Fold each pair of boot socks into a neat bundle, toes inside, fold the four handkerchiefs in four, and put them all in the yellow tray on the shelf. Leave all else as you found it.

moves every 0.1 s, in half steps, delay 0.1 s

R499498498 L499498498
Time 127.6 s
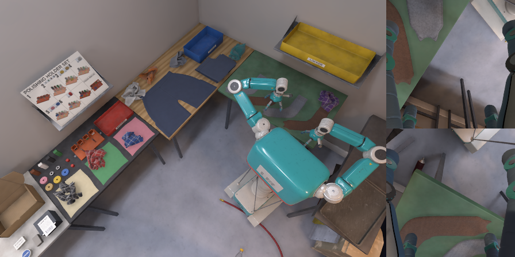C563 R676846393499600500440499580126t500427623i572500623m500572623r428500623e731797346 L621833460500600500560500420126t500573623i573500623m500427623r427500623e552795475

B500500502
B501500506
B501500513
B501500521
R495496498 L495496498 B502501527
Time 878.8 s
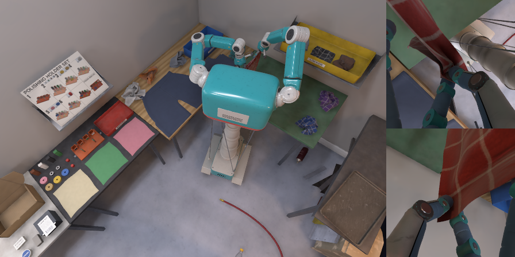C563 R609805569501586550427466560000t500494625i575500622m500505628r425500622e628711490 L567805519517598490584480450000t500507625i575500622m500499626r417500619e493765555

hold
hold
hold
hold
hold
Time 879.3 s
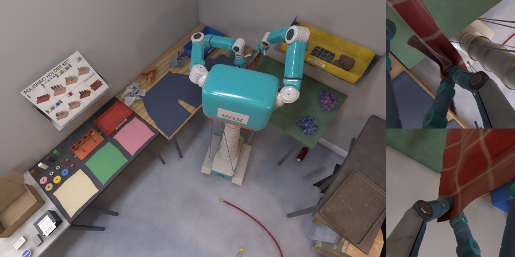C563 R609805569501586550427466560000t500494625i575500622m500505628r425500622e628711490 L567805519517598490584480450000t500507625i575500622m500499626r417500619e493765555

hold
hold
R503500496 L500500496499500498500
R504506496 L504506494496498497500
R509512491e513508503 L506512490494496496500
R512518487e520510504 L512520487493494495500
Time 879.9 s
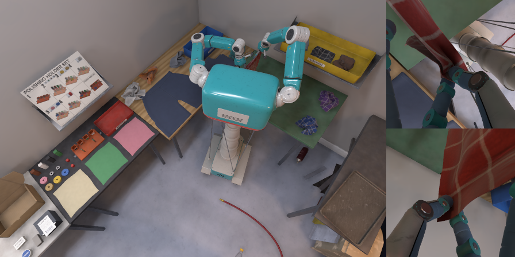C563 R610805568501586550427466560000t500494625i575500622m500505628r425500622e628711490 L567805519519598489584478451000t500507625i575500622m500499626r417500619e493766554

R516526483e515510504 L516528483490492494500
R519532479500498500500e509510504 L520532481487490493500
R522534478e509510504 L521534478487488493500
R524534477499500503500e513510504 L522534478489488492500
R526534476499500503500e525516505 L524536477489490492500
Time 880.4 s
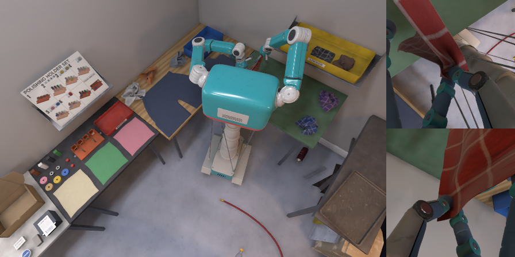C563 R614813564501586550427466559000t500494625i575500622m500505628r425500622e632714491 L572813515525595481587469460000t500507625i575500622m500498626r417500619e494774553

R525534474499498503500e539520503 L524536477492492493500
R523534475497498504500e555528502 L524534477492494493500
R523534475497498504500e566534498 L524532477492494493500
R526532476500498504500e572540495 L524532477493492495500
R526530476500498504500e572542491 L526532476491492496500
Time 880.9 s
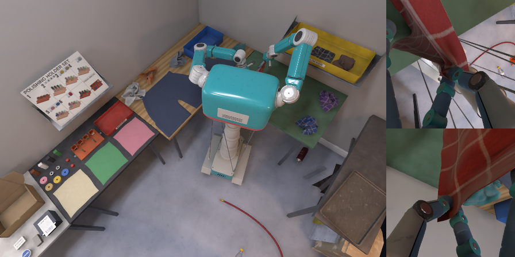C563 R620822559498587549427465559000t500494625i575500622m500505628r425500622e644720492 L578822509532591475587461469000t500507625i575500622m500498626r417500619e496785551

R526530476499498503500e568544488 L526532476490492494500
R525530474499498503500e564546486 L526532476492492493500
R525530474500498504500e558542482 L525530474493494495500
R527528473e549536482 L527530473493494495500
R529528472e541534484 L527530473496494496500
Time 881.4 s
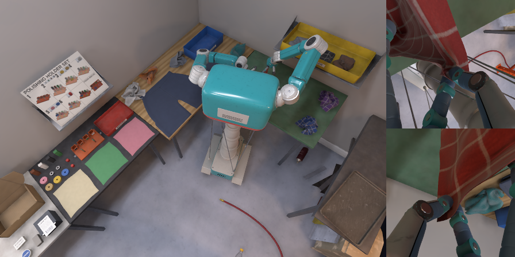C563 R629832552494587549428463558000t500494625i575500622m500505628r425500622e661731488 L586832503539587470587454480000t500507625i575500622m500498626r417500619e500794547

R527528473 L527530473496496497500
R527530473498500501500 L527530473496498497500
R529528472 L529528472496498497500
R530528471 L530528471498496496500
R530526471 L530526471498496496500
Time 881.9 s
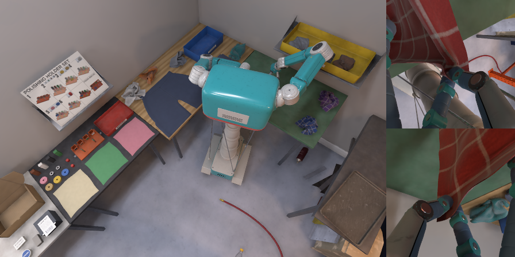C563 R637841545494588548428463559000t500494625i575500622m500505628r425500622e671739483 L594841496543585468586451485000t500507625i575500622m500498626r417500619e506802541

R530526471 L529526470496496497500
R530524471 L529524470496498497500
R529520470 L532520470496498497500
R531516469 L532520470496496497500
R532516470 L531518469
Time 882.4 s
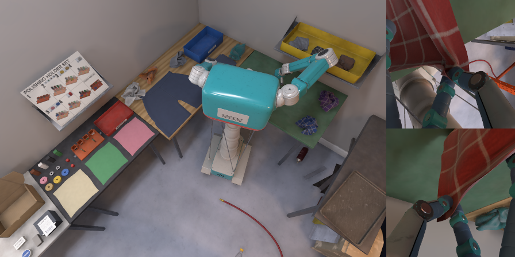C563 R644848538494588548428463559000t500494625i575500622m500505628r425500622e679746477 L602847489545583467585449488000t500507625i575500622m500498626r417500619e513807535

R532514470 L531514469
R532512470 L534512469
R533512468 L534512469
R535512467 L535510467
R535510467 L535510467
